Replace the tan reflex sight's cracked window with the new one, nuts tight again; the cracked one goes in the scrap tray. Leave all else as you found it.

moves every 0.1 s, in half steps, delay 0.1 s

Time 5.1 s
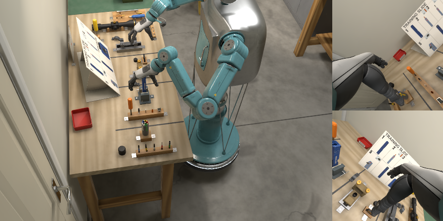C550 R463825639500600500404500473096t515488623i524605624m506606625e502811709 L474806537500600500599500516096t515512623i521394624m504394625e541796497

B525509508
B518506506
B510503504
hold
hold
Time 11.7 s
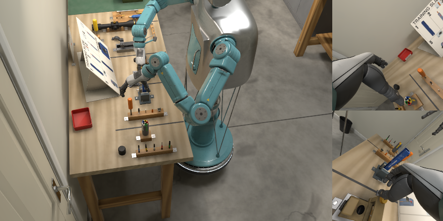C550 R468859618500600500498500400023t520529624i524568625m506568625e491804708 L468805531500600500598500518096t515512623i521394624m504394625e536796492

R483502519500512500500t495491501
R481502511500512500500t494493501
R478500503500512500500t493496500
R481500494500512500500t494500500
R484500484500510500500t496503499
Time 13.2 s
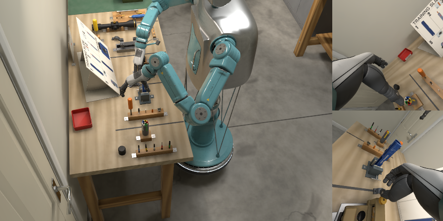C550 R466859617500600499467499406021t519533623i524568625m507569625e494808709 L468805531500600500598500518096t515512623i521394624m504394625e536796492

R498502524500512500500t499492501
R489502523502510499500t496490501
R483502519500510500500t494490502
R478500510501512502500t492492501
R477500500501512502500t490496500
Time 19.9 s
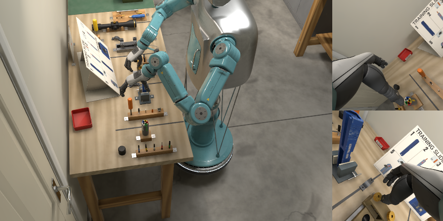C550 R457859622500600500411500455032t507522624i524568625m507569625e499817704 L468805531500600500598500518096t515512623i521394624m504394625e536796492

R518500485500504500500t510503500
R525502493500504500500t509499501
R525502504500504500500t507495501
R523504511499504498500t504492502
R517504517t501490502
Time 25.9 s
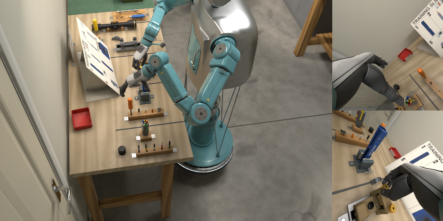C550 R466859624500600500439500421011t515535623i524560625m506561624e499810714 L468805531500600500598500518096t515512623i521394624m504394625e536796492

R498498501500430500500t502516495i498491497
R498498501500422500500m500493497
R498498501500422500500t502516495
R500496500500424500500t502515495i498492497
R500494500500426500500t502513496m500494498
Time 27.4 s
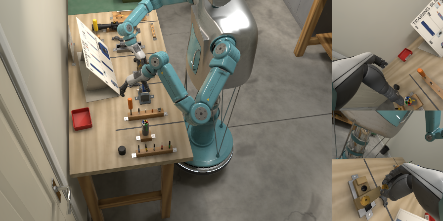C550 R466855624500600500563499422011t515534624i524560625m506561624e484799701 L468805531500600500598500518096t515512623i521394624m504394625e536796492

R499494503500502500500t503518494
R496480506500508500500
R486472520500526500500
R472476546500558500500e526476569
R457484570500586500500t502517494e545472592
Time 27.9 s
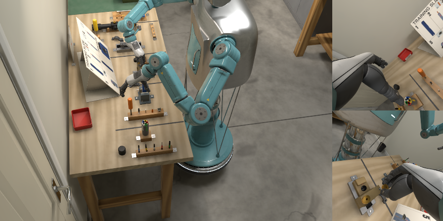C550 R462851629500600500545500411011t515534624i523560625m506561624e486796709 L468805531500600500598500518096t515512623i521394624m504394625e536796492

R450492581500600500500t502516495i499491497m500493497e556472595
R449498584500604500500e561472584
R447500584500606500500t502515495m500494497
R448512582500602500500t501514495i498492497
R451538577500590500500t501513496m500495498
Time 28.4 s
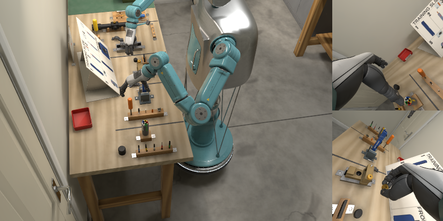C550 R449851651500600500456500410011t515534624i524560625m506561624e501790729 L468805531500600500598500518096t515512623i521394624m504394625e536796492

R456566568498572501500i498493498
R464592555500550500500i499492498
R475602538500530500500m500494498
R488598519500516500500
R496578508t502512496i498493497m500495498
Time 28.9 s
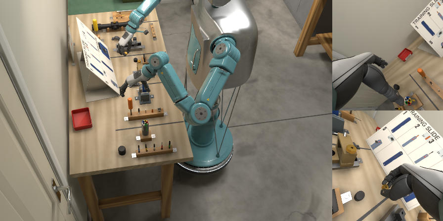C550 R441873663500600499424500436012t514534624i524560625m506561625e505797728 L468805531500600500598500518096t515512623i521394624m504394625e536796492

R501550502t502510497i498494498m500496498
R500526500t502508497i499495498
Rt502509497
R500504500t502511497i499494498
Rt502516495i498492497m500494498
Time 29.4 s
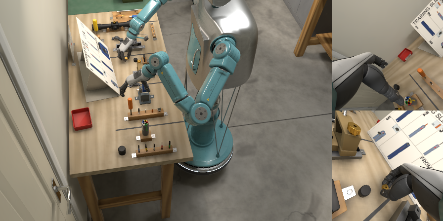C550 R441880664500600500423500436012t515533624i524560625m506561624e505801726 L468805531500600500598500518096t515512623i521394624m504394625e536796492

Rt502520493i498489496m500492497
Rt502516495i498491497m500493498
Rt501506498i499497499m500497499
Rt500499500i500501500m500500499
Rt500498500i500501500m500501499
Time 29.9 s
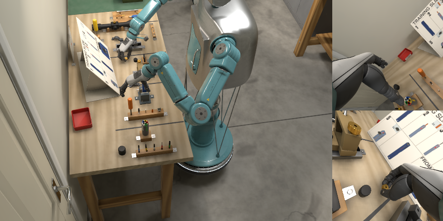C550 R441880664500600500423500436013t515533624i524561625m506562625e505801726 L468805531500600500598500518096t515512623i521394624m504394625e536796492

Rt500498500i500502500m500502500
Rt500498500i500502500m500503500
Rt500495500i500506500m500506500
Rt501489500i500511500m500511500
Rt501488500i500512500m500511501
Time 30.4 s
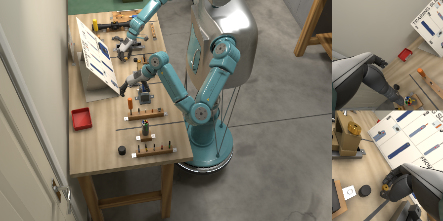C550 R441880664500600500423500436026t515527624i524567625m506568624e505801726 L468805531500600500598500518096t515512623i521394624m504394625e536796492

Ri500509500
Rt500495500
hold
hold
R500498500
R500496500
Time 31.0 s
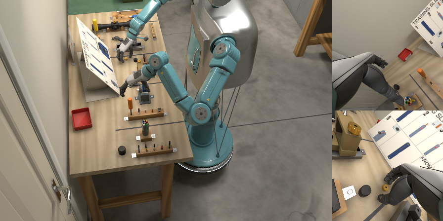C550 R441880664500600500423500436043t515517624i524576625m506576625e505801726 L468805531500600500598500518096t515512623i521394624m504394625e536796492

R500484500
R500468500
R503442497500504500500
R509420488500510500500e503466520
R527414469502528499500
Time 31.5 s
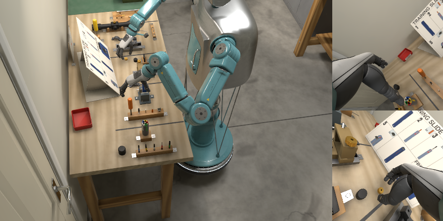C550 R441868663500600500421500438043t515517624i524576625m506576625e505796729 L468805531500600500598500518096t515512623i521394624m504394625e536796492

R545420448501546497500
R556430436500562500500
R558436431500568500500
R562458429500570500500
R560482430500568500500
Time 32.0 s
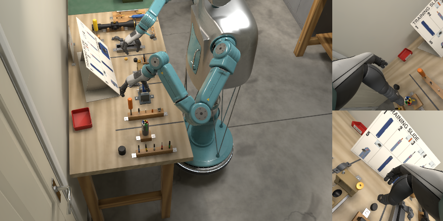C550 R455851647500600500401500486044t515517624i524576625m506576625e502805721 L468805531500600500598500519096t515512623i521394624m504394625e536796492

R550500444500554500500e472566408
R535508462500536500500
R517508481502518499500
hold
hold
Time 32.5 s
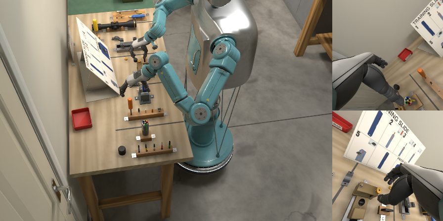C550 R463851638499600500401499516044t515517624i524576625m506576625e498815706 L468805531500600500598500518096t515512623i521394624m504394625e536796492

hold
hold
R500518500t500502500i500498500m501498500
R500534500t500508500i500492500m501492500
R500540500t500512500i500488500m500488500
R500536500t500511500i500488500m500488500
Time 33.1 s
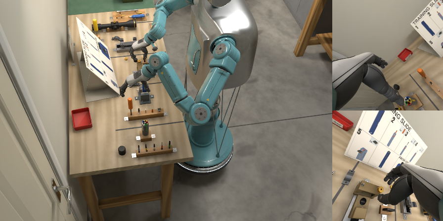C550 R463855638500600500401500515039t515520624i524574625m507573625e499816706 L468805531500600500598500518096t515512623i521394624m504394625e536796492

R500522500t500510500i500495500m500495500
R502508499t500503500i500495500m500495500
Rt500502500
R500500500t500503499i499497499m500497499
Rt502519494i498490497m499491496
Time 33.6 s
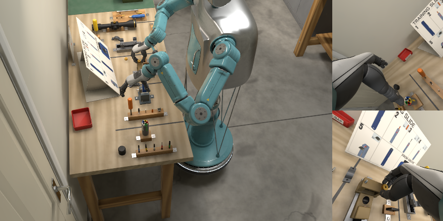C550 R463860638500600500401500515014t515532624i524561625m506561625e501817707 L468805531500600500598500518096t515512623i521394624m504394625e536796492

Rt504531486i497484494m499485492
R500500500499496498500t504531486i497484494m499485493
R500500500500488500500t504529487
R498498501500472500500t503525489i497485494m499487494
R500498500500454500500t503522492i498488496m500490496
R500500500500432500500t502517494i499490497m500492497e502448559
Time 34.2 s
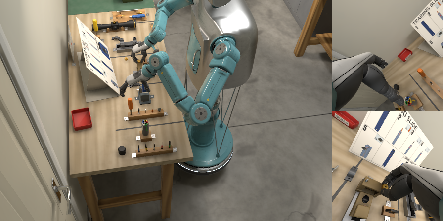C550 R463860638500600500400500501010t515534624i523560625m505559624e501814712 L468805531500600500598500518096t515512623i521394624m504394625e536796492

R500500500500416500500t501514496i499492498m500494498
R500500500499402498500t500510497i499494498m500496498
R500500500499398498500t499507498i499495499m500497499
R500500500497404499500t499505499i499496499m501498500
R500500500497420499500t499504499i499497499m500498499
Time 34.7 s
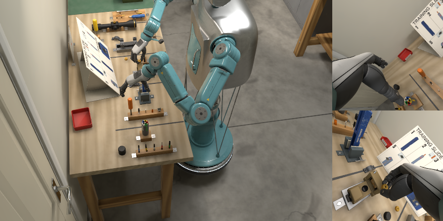C550 R463860638500600501430501428012t515533624i524561626m506560625e501797725 L468805531500600500598500518096t515512623i521394624m504394625e536796492

R500500500498452501500t500503499m500498499
Rt500503499m500499499
R502500499500496500500i500497499
Rt500507498i500496499m500497499
Rt500512496i499493498m500495498
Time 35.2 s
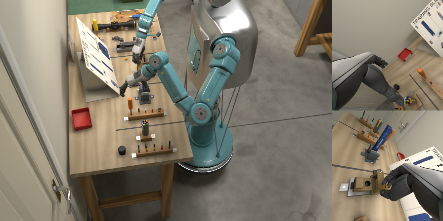C550 R463859638500600500454500411014t515532624i524561625m506560625e499794725 L468805531500600500598500518096t515512623i521394624m504394625e536796492

R494500496500502500500t500506498i499497499m500497499
R485500488500506500500t500499500i500501500m500501500
R474500481500508500500t500499500i500502500m500502500
R471498476500508500500t499500500i500503501m500504501
R474498475500508500500t500503499i500504500m500504500
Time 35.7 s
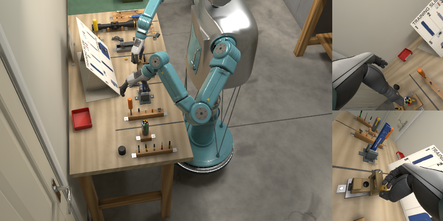C550 R460860637500600500451501413023t514523625i524561625m506561625e497796722 L468805531500600500598500518096t515512623i521394624m504394625e536796492

R484498472498510501500t502505499i500504500m500504500
R493498473498510501500t504503499i500506500m500506500
R504498475498508501500t506503499e491508486
R511500483500508500500t506501499
R518500490500510500500t507500500
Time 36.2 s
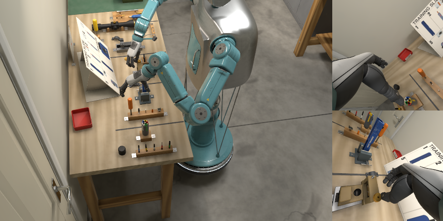C550 R457859632500600500445500416026t511526624i524568626m506567625e495798719 L468805531500600500598500519096t515512623i521394624m504394625e536796492

R521500499500510500500t507497501
R520502508500510500500t505495502
R517502517500510500500t504493502
R510502522500510500500t501492502
R504502524500510500500t498491502
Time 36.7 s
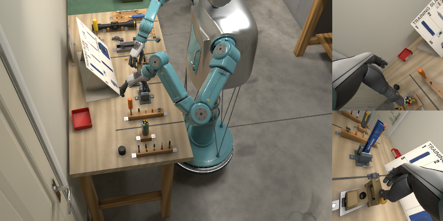C550 R461859632500600500438500422024t521530624i524569626m506568625e497799721 L468805531500600500598500518096t515512623i521394624m504394625e536796492

R495502523500508500500t495492501
R490500519500508500500t494495500
R483500512500510500500t493498500
R480500505500510500500t494502499
R480500497500508500500t495504499
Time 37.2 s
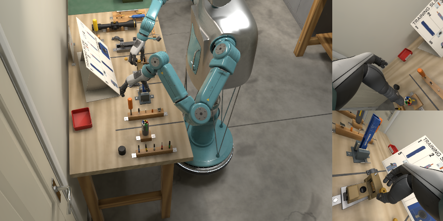C550 R460860636500600500432500427036t517518625i524569626m506568625e499799722 L468805531500600500598500518096t515512623i521394624m504394625e536796492

R480498490501508502500t497507499
R481498483501508502500t499509499
R488498479500508500500t501510499
R497498480500508500500t504510499
R508498480498510501500t506509499
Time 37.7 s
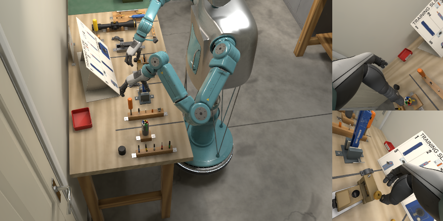C550 R455859634500600500426500432031t509523624i524569626m506568625e496801718 L467805531500600500598500518096t515512623i521394624m504394625e536796492

R516500486498510501500t507505500
R521502493500508500500t508501501
R520502502500508500500t506497501
R519502510500510500500t504494501
R517502517499510498500t502492501
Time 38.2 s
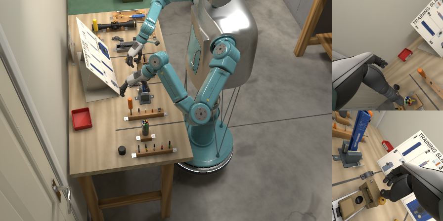C550 R458859632499600500421499438020t518534623i524569626m506568625e498804718 L468805531500600500598500518096t515512623i521394624m504394625e536796492

R514502521501508497500t499490502
R504504524502508499500t496488503
R495504523501510502500t493488502
R486504520501510502500t491490501
R479502514502508499500t489494500
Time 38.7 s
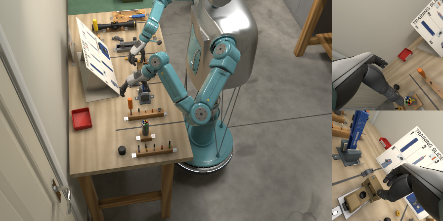C550 R460859636500600499417500445032t522522625i524569626m506568625e500803720 L468805531500600500598500518096t515512623i521394624m504394625e536796492

R475500507502508499500t490500500
R478498497500508500500t494504500
R481498490498508501500t498507499
R486498486498508501500t501508499
R493500481500508500500t504508499
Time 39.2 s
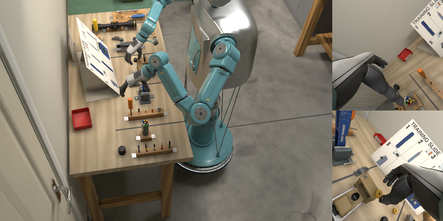C550 R455859637500600500413500451036t509517625i524569626m506568625e499804719 L468805531500600500598500518096t515512623i521394624m504394625e536796492

R502500480500510500500t506507500
R511500483500510500500t508506500e495508485
R519502489500508500500t509503500e499506490
R524502496500508500500t509499501
R525504504500510500500t507496501
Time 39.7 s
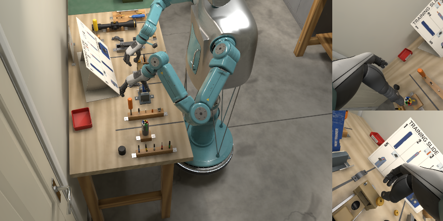C550 R456859633500600500409500458022t514532623i524569626m506568625e497806715 L468805531500600500598500518096t515512623i521394624m504394625e536796492

R522504514500510500500t504492502
R517504519502508499500t501490502
R512504523502508499500t497489502
R502504525502510499500t494488502
R493504524502510499500t491490501
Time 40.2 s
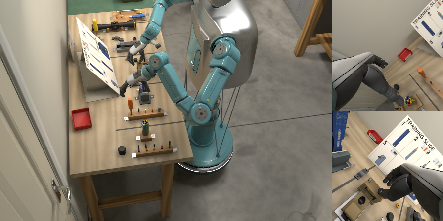C550 R460859635500600499406500465024t523529624i524569626m506568625e499807716 L468805531500600500598500518096t515512623i521394624m504394625e536796492

R483504519500508500500t490495500
R479502512500508500500t490500500
R478500503500508500500t493505499
R479498495500508500500t497508499
R483498489500508500500t500509499
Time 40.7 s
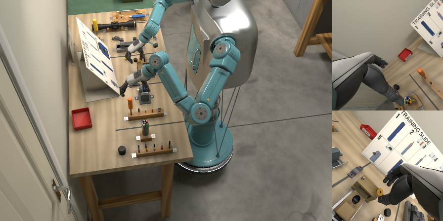C550 R456859639500600500404500473037t510517625i524569626m506568625e499807716 L468805531500600500598500518096t515512623i521394624m504394625e536796492

R490500484501508502500t504509500
R495500485501508502500t507509500
R500500487500504500500t508507500
Rt509503500
Rt508500500
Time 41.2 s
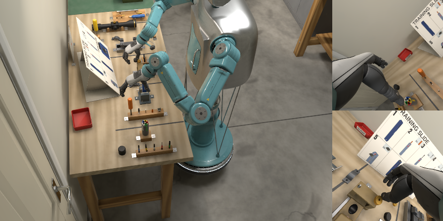C550 R454859636500600500402500478024t512529624i524569626m506568625e497809713 L468805531500600500598500518096t515512623i521394624m504394625e536796492

Rt506498500
Rt504496501
R507500495500502500500t502495501
R511500490t500494501
R518502491500504500500t500493501
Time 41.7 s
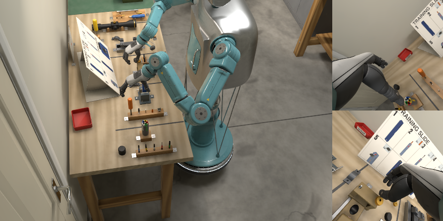C550 R454859635500600500402500479023t518530623i524569626m506568625e497809712 L467805531500600500598500518096t515512623i521394624m504394625e536796492

R520502497500504500500t499492501
R523502505500504500500t498491502
R522502514t496490502
R517504519502504499500t494490501
R508502523t493493500
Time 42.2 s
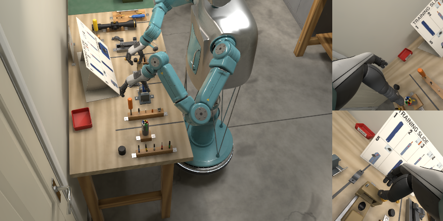C550 R459859635500600499402500482029t520524625i524569626m506568625e499811713 L468805531500600500598500518096t515512623i521394624m504394625e536796492

R497502522500504500500t493496500
R489500517500504500500t495500500
R483500512500504500500t497503500e493490505
R481498507500504500500t499505499
R478500499t501507499
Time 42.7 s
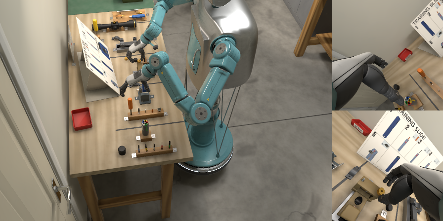C550 R458859640500600500401500485036t511517625i524569626m506568625e499809715 L468805531500600500598500518096t515512623i521394624m504394625e536796492

R478498493500504500500t502508499
R485498486t504508499
R493498479500504500500t506508500
R501500478t508506500
R510500480500504500500t508503500
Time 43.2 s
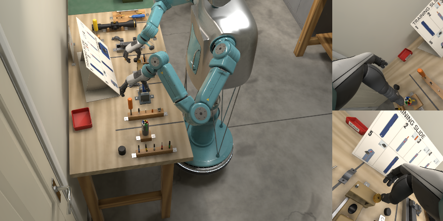C550 R454859638500600500401500489026t510528623i524569626m506568625e497810711 L467805531500600500598500518096t515512623i521394624m504394625e536796492

R518502485500504500500t508499501
R523502492500504500500t506496501
R523504500500504500500t503494502
R524504508t500492502
R520504514500504500500t497490502
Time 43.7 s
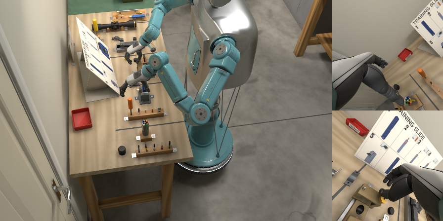C550 R457859635500600500400499492021t521533623i524569626m506568625e498812710 L468805531500600500598500518096t515512623i521394624m504394625e536796492

R514504521t494489502
R503502522502504499500t492490501
R493502522502504499500t490493500
R485502518t490499499
R479502514500504500500t492504499
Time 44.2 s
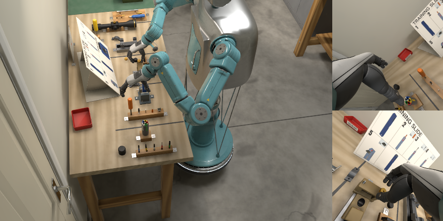C550 R459859639500600500400500495038t517516625i524569626m506568625e499811713 L468805531500600500598500518096t515512623i521394624m504394625e536796492

R478500503500504500500t496507499
R479498495500504500500t499508499
R483498489t502508499
R488498483500504500500t505508499
R497500480t507507500
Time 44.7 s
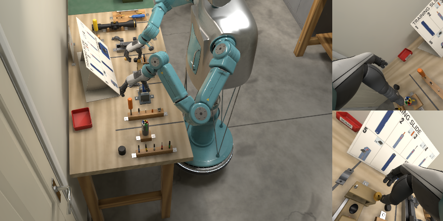C550 R454859639500600500400500498031t507523624i524569626m506568625e498811711 L468805531500600500598500518096t515512623i521394624m504394625e536796492

R507500478498504501500t509505500
R516502484500504500500t509501501
R522502490500504500500t508497501e499504492
R525502500500504500500t505494502
R525504506500504500500t502491502
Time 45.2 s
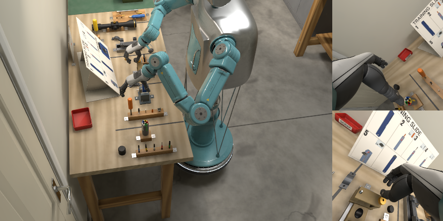C550 R455859636500600500400500501020t517533623i524569626m506568625e497813708 L468805531500600500598500518096t515512623i521394624m504394625e536796492

R523506511t499490502
R517504517501504497500t495488502
R508504523t493488502
R498504524502504499500t490491501
R488502521t489497500
